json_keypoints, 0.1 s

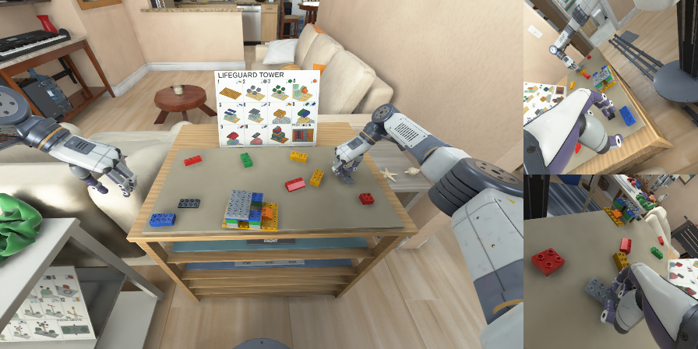R 640 -296 20, 0 0 -100, -28 96 0, 8, tips 17 31 106, 18 62 109, 7 44 69, -10 41 61, -22 40 55. L 438 353 164, 0 0 -100, 0 100 0, 43, tips 15 -18 124, 24 -76 126, 7 -76 125, -10 -40 66, -21 -40 59. Base. Head 0 45. Camera 132 0 521, 71 0 -71, 0 -100 0
{"right": {"points": [639.9, -295.4, 140.2, 644.0, -309.1, 20.2, 636.2, -282.7, 20.1], "thumb": [17.5, 30.6, 106.5], "index": [17.7, 62.1, 108.5], "middle": [6.6, 44.2, 68.5], "ring": [-9.5, 40.9, 61.0], "little": [-21.6, 40.3, 55.3]}, "left": {"points": [438.5, 353.2, 283.5, 438.2, 384.3, 163.4, 438.0, 321.4, 163.6], "thumb": [14.6, -17.9, 124.4], "index": [23.9, -75.8, 125.7], "middle": [6.7, -75.6, 124.9], "ring": [-10.0, -40.5, 66.4], "little": [-21.0, -39.6, 59.5]}, "base": [0.0, 0.0, 0.000], "head": [0.001, 0.785]}

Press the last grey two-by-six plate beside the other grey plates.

{"right": {"points": [629.9, -277.4, 162.2, 633.1, -289.3, 42.2, 627.1, -266.4, 42.1], "thumb": [17.3, 32.2, 105.1], "index": [18.8, 57.8, 106.6], "middle": [6.6, 44.3, 68.5], "ring": [-9.6, 41.1, 60.9], "little": [-21.4, 40.3, 55.3]}, "left": {"points": [438.4, 353.1, 283.4, 438.2, 384.2, 163.4, 438.0, 321.4, 163.5], "thumb": [14.7, -17.3, 124.4], "index": [24.5, -76.3, 125.7], "middle": [6.7, -75.4, 124.9], "ring": [-10.0, -40.1, 65.8], "little": [-20.8, -39.6, 59.3]}, "base": [0.1, -0.1, 0.000]}
